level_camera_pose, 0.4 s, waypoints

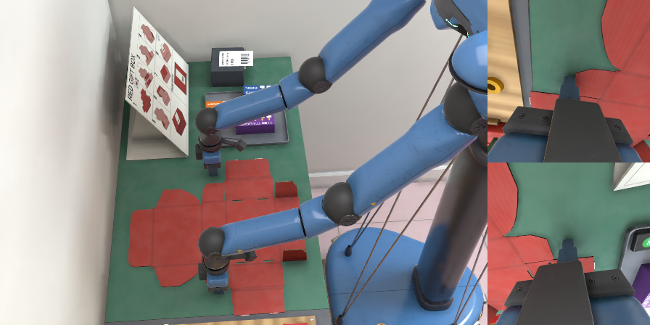R -130 1517 1215, 0 100 0, -7 0 100, 0. L -104 1517 820, 0 100 0, -7 0 100, 0. Base. Camera 1529, -2 77 64, 100 3 0
R467879554500600500493500600000 L474879455500600500493500600000 B500500500

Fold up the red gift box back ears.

R467880554500600500493500600000 L473880460500600500493500600000
